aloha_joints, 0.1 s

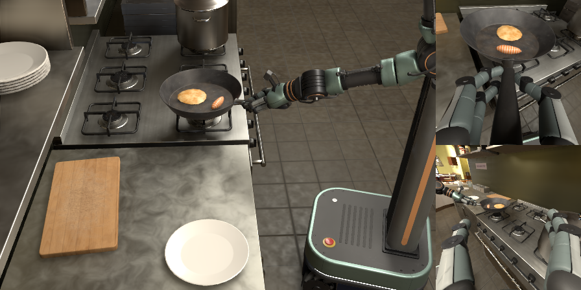R joints 2 40 63 129 -79 -24, 487 -351 290, 46 88 -13, 89 -45 10, 126, tips 0 -75 146, 12 74 147, -12 74 147. L joints -23 -1 94 43 -18 45, 457 183 124, 82 -21 -53, -20 -98 8, 8, tips 0 16 145, 12 -16 146, -12 -2 144. Torso joints 889. Camera 194 1445 974, 22 -75 -62, -96 -27 -1
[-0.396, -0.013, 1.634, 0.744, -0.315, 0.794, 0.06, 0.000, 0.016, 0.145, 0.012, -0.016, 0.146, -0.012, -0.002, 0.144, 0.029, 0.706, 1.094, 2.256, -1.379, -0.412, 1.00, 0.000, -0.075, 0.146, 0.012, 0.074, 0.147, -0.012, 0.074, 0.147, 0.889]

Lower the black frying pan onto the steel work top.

[-0.405, -0.012, 1.635, 0.893, -0.283, 0.648, 0.00, 0.000, -0.008, 0.132, 0.012, 0.006, 0.137, -0.012, 0.008, 0.139, 0.027, 0.706, 1.095, 2.257, -1.379, -0.414, 1.00, 0.000, -0.075, 0.146, 0.012, 0.074, 0.147, -0.012, 0.074, 0.147, 0.890]
